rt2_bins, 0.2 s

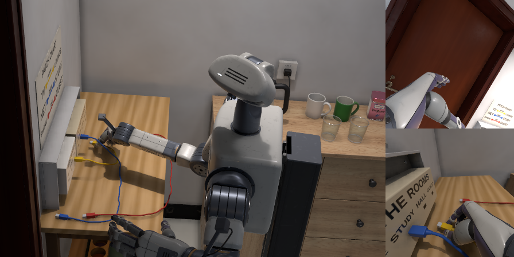R 604 -554 34, 65 -4 -76, -6 -100 0, 2, tips 14 35 125, 16 60 126, 6 44 71, -10 40 63, -21 39 57. L 250 392 535, 53 -82 -24, -84 -45 -32, 96, tips 15 12 123, 21 -106 124, 4 -106 125, -13 -107 122, -28 -104 102. Camera 80 1331 1421, 7 -83 -55, -99 -13 8

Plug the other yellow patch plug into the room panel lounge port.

0 122 129 161 127 128 141 255 128 126 129 128 130 129 128 128 127 128 128 127 128 128 127 128 128 128 128 128 128 0 128 128 128 128 128 128 128 128 128 128 128 128 128 128 128
